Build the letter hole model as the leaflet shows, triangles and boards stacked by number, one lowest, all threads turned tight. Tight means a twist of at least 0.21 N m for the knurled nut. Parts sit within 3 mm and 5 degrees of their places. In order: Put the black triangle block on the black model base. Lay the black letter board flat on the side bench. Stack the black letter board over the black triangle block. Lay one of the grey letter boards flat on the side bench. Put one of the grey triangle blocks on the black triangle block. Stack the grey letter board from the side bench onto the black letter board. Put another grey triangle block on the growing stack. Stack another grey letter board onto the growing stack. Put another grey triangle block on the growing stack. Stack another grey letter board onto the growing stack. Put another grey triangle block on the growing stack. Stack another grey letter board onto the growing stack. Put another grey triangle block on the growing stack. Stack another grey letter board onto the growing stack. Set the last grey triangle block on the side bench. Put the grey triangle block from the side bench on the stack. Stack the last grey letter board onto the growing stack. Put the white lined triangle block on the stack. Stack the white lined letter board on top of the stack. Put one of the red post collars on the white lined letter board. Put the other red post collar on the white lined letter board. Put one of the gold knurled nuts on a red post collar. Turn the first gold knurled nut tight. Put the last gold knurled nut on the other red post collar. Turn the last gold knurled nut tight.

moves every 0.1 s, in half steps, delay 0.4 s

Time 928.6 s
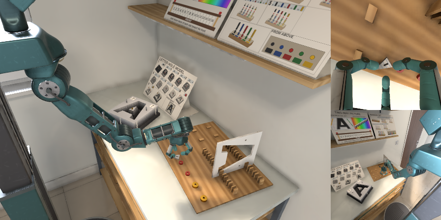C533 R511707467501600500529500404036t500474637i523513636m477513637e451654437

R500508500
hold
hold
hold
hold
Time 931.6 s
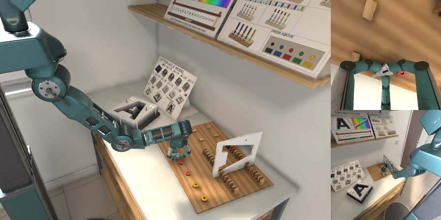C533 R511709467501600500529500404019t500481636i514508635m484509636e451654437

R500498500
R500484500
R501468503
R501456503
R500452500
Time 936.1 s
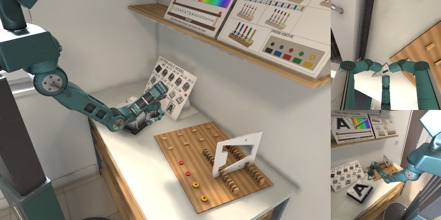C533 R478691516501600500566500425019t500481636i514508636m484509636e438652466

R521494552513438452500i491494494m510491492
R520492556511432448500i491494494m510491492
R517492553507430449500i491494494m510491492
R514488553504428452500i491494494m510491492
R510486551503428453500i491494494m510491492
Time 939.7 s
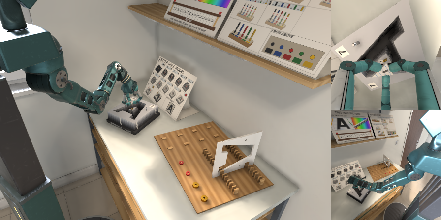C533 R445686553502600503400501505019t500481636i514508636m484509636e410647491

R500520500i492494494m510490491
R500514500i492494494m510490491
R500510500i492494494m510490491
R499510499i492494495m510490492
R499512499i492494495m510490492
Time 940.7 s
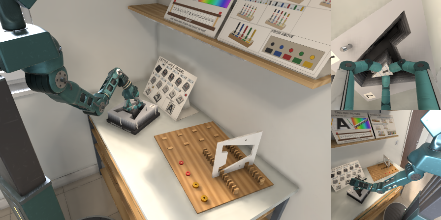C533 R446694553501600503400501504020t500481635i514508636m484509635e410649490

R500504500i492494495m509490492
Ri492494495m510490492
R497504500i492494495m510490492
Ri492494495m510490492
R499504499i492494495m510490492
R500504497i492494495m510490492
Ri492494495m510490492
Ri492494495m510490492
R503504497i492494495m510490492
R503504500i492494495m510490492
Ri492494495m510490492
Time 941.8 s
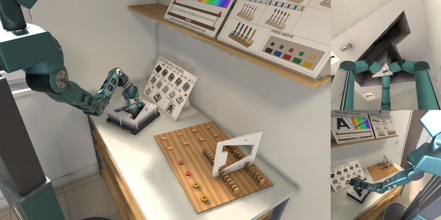C533 R446694553501600503400501504019t500481635i514508636m484509635e410649490

R500504503i492494495m510490492
Ri492494495m510490492
R497504503i492494495m510490492
R496502501i492494495m510490492
R494500497i492494495m510490492
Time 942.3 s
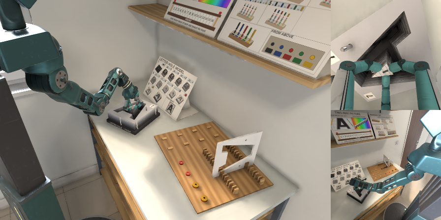C533 R446694553501600502400501504019t500481635i514508636m484509635e410648490

R495500494i492494494m510490491
R496502493i493494494m510490491
R499500493i494495495m510489491
R502500493t500509494i495495496m510489491
R503500494i495496496m510489491
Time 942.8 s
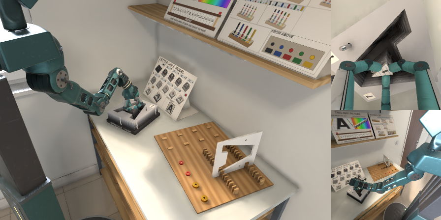C533 R446694553501600502400501504019t500481636i513508636m484509636e410648490

R504500496i495496497m510489491
R504500499i495496497m510489491
R501500499i495496497m510489491
R499500499i495496496m510489490
R499504499i495496496m510489490
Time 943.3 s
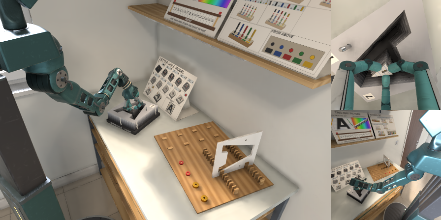C533 R446695553501600502400501504019t500480636i513507635m484509636e410649490

R499506499i495496496m510489490
Ri495496497m510489491
Ri495496497m510489491
Ri496496497m510489491
Ri496496497m510488491
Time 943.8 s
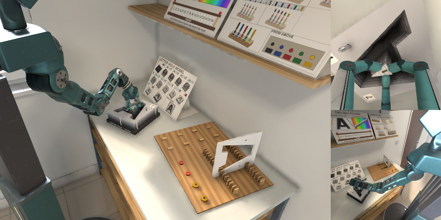C533 R446695553501600502400501504019t500480636i513507635m484509636e410649490

Ri496496497m510488491
R500502500i496496497m510488491
R500504500i496496497m510488491
R500504500i496496497m510488491
Ri496496497m509488491
R501504499i496496497m509488491
Ri496496497m509488491
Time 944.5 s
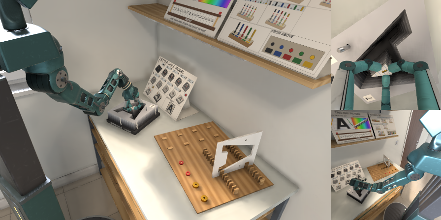C533 R446696553501600502400501504019t500480636i513507636m484509636e410649490

R499504499i496496497m509488491
Ri496496497m509488491
Ri497496498m509488491
R500504500499504501500i497496498m509488491
R500504500499510501500i497496498m509488491
Ri497496497m509488491
Ri497496497m509489491
Ri497496498m509489492
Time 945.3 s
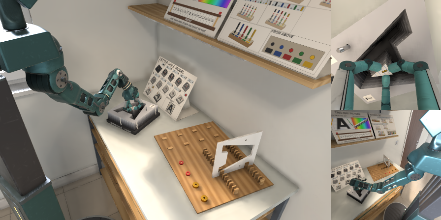C533 R446696553501600502400501505019t500480636i513507636m484509636e410648490

Ri497496498m509489492
Rt500507496i498497499m508492494
Rt500502498i499499499m503497498
Rt500499500i501500500m499500500
Rt500498500i501501500
Rt500498500i502501500m498501500
Rt500497500i502501500m498501500
Rt500495501i506503500m496503500
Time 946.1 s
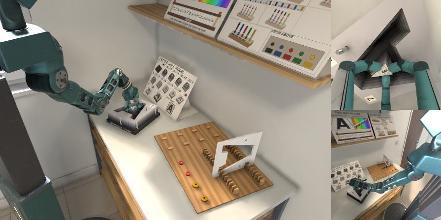C533 R446696553501600502400500508020t500480636i513508636m484509635e410648491

R500500500i506504501m496502501
Rt500499501
hold
hold
hold
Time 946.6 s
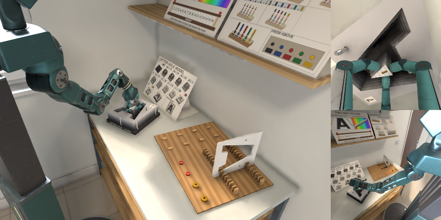C533 R446696553500600502400500508029t500475636i517510635m480511636e410648491

R500498500
R500490500
R500480500
R500464500
R500452500
R500446500
R500450500
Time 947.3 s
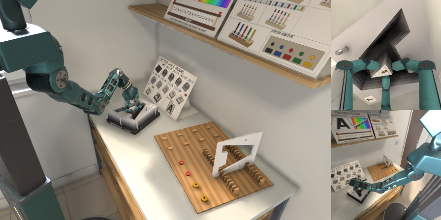C533 R446695553500600502400500508033t500475637i521512636m479512636e410648491

R500470500
R500490500
hold
hold
Rt500498502i503501502m498501502
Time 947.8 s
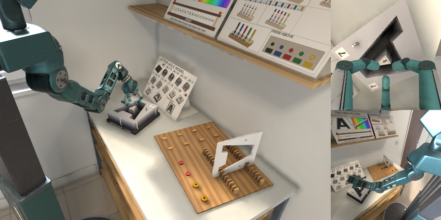C533 R446682553501600502400500508033t500475637i521512636m479512636e411646493

Rt500485511i513508511m487507511
Rt500465517i532518518m469518518
Rt500452513i542524514m458524514
Rt500458505i537522505m463522505
Rt500474498i523513498m477513498
Rt500489498
hold
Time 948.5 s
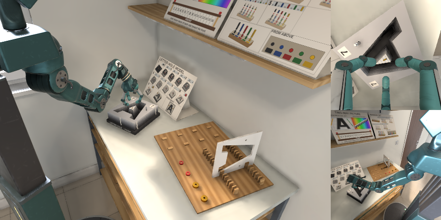C533 R446682553500600502400500508081t500451652i542524652m458524652e411645493

hold
hold
R509478495499502499500t500510500i495497500m505497500
R520458486496506498500t500513500i490494500m510494500
R552454465493514498500t500511500i490494500m510494500
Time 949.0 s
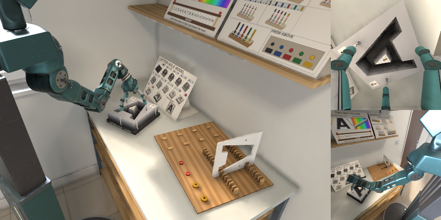C533 R446682553500600502400500508148t500416652i572542653m428542653e411645493

R584464443490522498500t500507500i491495500m510494500
R604472432492528500500t500505500i490494500m510494500
R607480430492530500500t500504500i490494500m510494500
R604484429493530498500t500505500i490494500m510494500
R600486428494530497500t500507500i490494500m510494500
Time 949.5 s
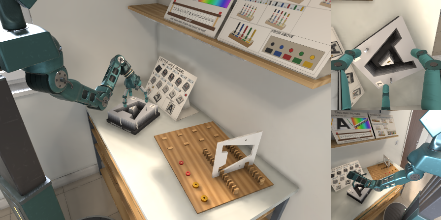C533 R456674546502600497402502518124t500430653i561535653m439535653e417643494

R598484426497528497500t500508500i490494500m510494500
R600482425499528496500t500509500i490494500m510494500
R600482422502528496500t500509500i490494500m510494500
R597482419503528494500t500509500i490494500m510494500
R594482416503526494500t500508500i489494500m511494500
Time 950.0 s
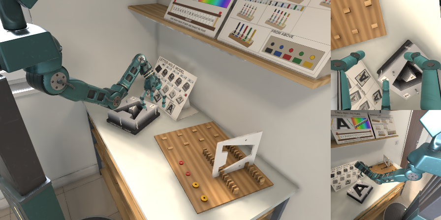C533 R484669527501600492410505544094t500439653i546526653m455526653e433638490

R593480418503524492500t500511500i489494500m511494500
R589480416505522490500t500512500i489494500m511494500
R587478415507522490500t500512500i489494500m510494500
R587476412507522490500t500513500i495497500m505497500
R585476409507520487500t500513500i496497500m504498500
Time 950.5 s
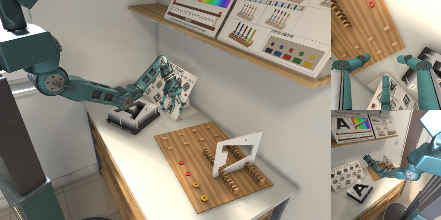C533 R508665508503600493423506564065t500451653i532519653m468518653e446634483

R582476409509520486500t500507499i498499499m502499499
R581474408510520485500t500508496i487492494m513492494
R576472406512520483500t500503500i499499500m501499500
R574472403512518483500t500505499i495497498m505497498
R572474402513518482500t500512496i488493493m512493493
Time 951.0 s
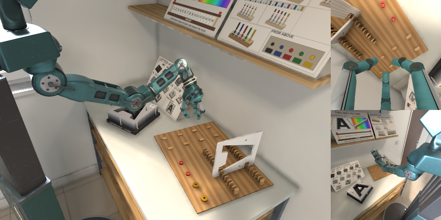C533 R532659484511599499438508578035t500472653i521512653m479512653e459627471

R569476402516518482500t500501501i504502502m496502502
R558480410516516482500
R548484422513514485500
R533488442510510488500i505503501
R522490460507508490500m498501500
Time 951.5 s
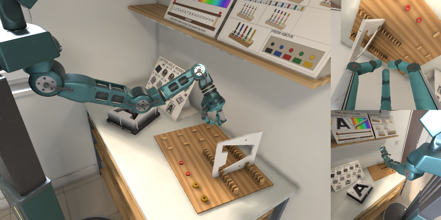C533 R554652459526596508454505589009t500483649i509505647m491505647e470620456

R511496479
R504498493
R500500500500500500500
hold
R499506501
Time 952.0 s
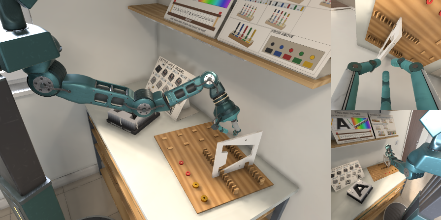C533 R564648442538591515464500593029t500478653i520511652m480511652e474616443

R501530501
R504556504500502500500
R504556504
R503542503
R503528500
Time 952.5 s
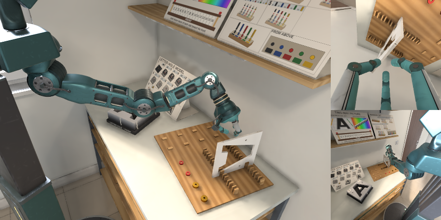C533 R565650442538591515464500593029t500478653i520512652m480511652e474617443

R500520500
R500516500
R501516501
hold
hold
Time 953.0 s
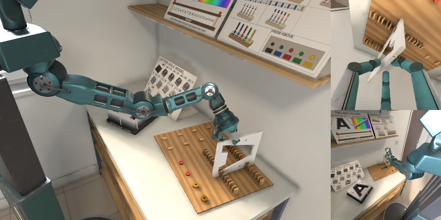C533 R566661443538591514465500594029t500478653i520512652m480511652e473619444

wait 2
R499500499
Rt500503500i498499500m502499500
Rt500505500i496498500m504498500
Rt500505500
Rt500505500i496498500m504497500
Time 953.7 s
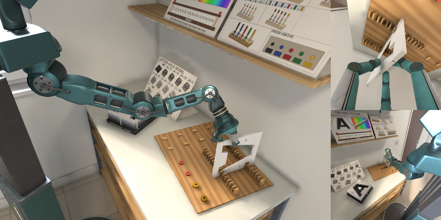C533 R566663443538591514465500594029t500478653i520512652m480511652e473619444

Rt500505500i496498500m504497500
Rt500505500i496498500m504497500
Rt500505500i496498500m505497500
Rt500500499i496498500m505497499
Ri501500500m506497499
